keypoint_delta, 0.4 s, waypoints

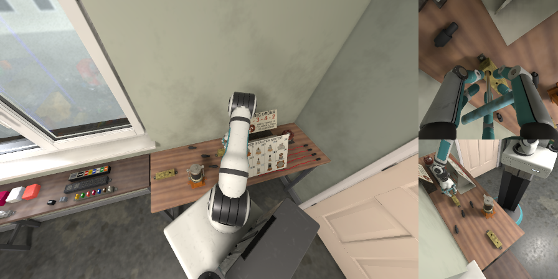R 157 904 694, -8 100 -2, -96 -9 -26, 38, tips 0 -26 147, 27 -9 146, 16 22 146, -16 22 147, -26 -8 147. Base. Camera 1008, 0 77 64, 100 0 0

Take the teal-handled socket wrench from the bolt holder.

R501501501483499495512500503t500508500i494502500m496495500r505493500l508502500 B500500500
